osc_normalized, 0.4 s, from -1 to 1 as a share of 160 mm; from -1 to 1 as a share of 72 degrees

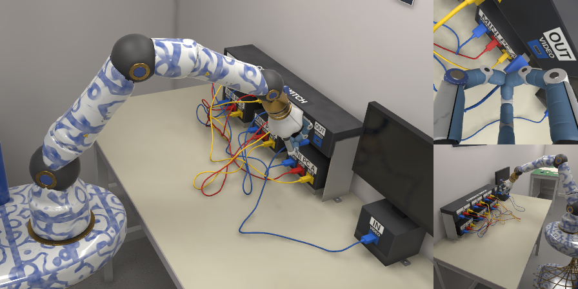R 669 -98 174, 55 11 -83, 35 -93 11, 0, tips 0 -8 133, 6 4 130, -7 6 133. Base. Camera -123 -1023 909, 43 73 -53, 88 -47 7

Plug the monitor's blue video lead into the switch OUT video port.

[0.026, -0.010, -0.002, 0.000, 0.000, 0.000, 1.00, 0.000, 0.000, 0.000, 0.000, 0.000, 0.000, 0.000, 0.000, 0.000, 0.000, 0.000, 0.000]
